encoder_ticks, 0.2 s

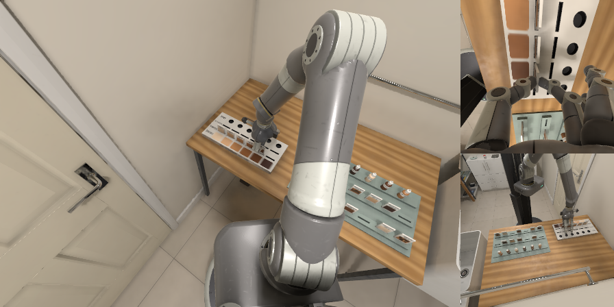R joints 15 40 14 115 -39 28 57, 566 -46 92, 8 -7 -99, 77 -63 11, 0, tips 0 -12 175, 30 97 176, 0 10 177, -30 108 170. Torso joints 797. Base. Camera 10 151 894, 55 -5 -84, -9 -100 0
2220,2498,2209,3354,1603,2372,2693,0,0,-12,175,30,97,176,0,10,177,-30,108,170,797,0,0,2048

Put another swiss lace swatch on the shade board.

2213,2508,2200,3353,1601,2359,2703,0,0,0,169,30,97,176,0,-11,167,-30,108,170,797,0,0,2048
